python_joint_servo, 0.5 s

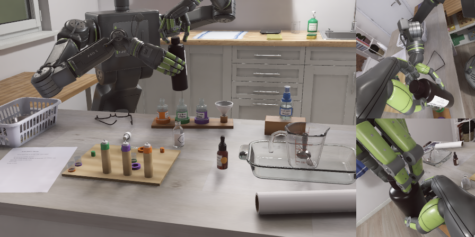R joints 57 39 -51 129 43 -61 106, 455 10 215, 7 87 -50, 100 -9 -1, 49, tips 15 16 124, 21 79 125, 4 80 125, -12 77 121, -28 76 109. L joints 104 20 -73 72 126 -91 -48, 457 6 302, 0 0 -100, 35 94 0, 46, tips 15 -16 124, 24 -77 125, 6 -78 125, -10 -41 66, -21 -40 59. Torso joints 420. Base. Camera 1732 -747 512, -81 48 -32, 52 86 -3
right.servo_j([0.997, 0.686, -0.899, 2.250, 0.754, -1.062, 1.852])
right.gripper.move(0.049)
right.move_thumb(0.015, 0.016, 0.124)
right.move_index(0.021, 0.079, 0.125)
right.move_middle(0.004, 0.080, 0.125)
right.move_ring(-0.012, 0.077, 0.121)
right.move_little(-0.028, 0.076, 0.109)
left.servo_j([1.811, 0.343, -1.279, 1.251, 2.196, -1.584, -0.846])
left.gripper.move(0.046)
left.move_thumb(0.015, -0.016, 0.124)
left.move_index(0.024, -0.077, 0.125)
left.move_middle(0.006, -0.078, 0.125)
left.move_ring(-0.010, -0.041, 0.066)
left.move_little(-0.021, -0.040, 0.059)
torso.move(0.420)
base.move(0.000, 0.000, 0.000)

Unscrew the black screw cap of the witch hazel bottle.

right.servo_j([0.998, 0.687, -0.898, 2.249, 0.756, -1.062, 1.852])
right.gripper.move(0.034)
right.move_thumb(0.019, 0.063, 0.106)
right.move_index(0.020, 0.051, 0.118)
right.move_middle(0.004, 0.065, 0.121)
right.move_ring(-0.011, 0.070, 0.120)
left.servo_j([1.816, 0.329, -1.281, 1.246, 2.189, -1.579, -0.833])
left.gripper.move(0.037)
left.move_thumb(0.015, -0.020, 0.124)
left.move_index(0.024, -0.072, 0.125)
left.move_middle(0.006, -0.073, 0.125)
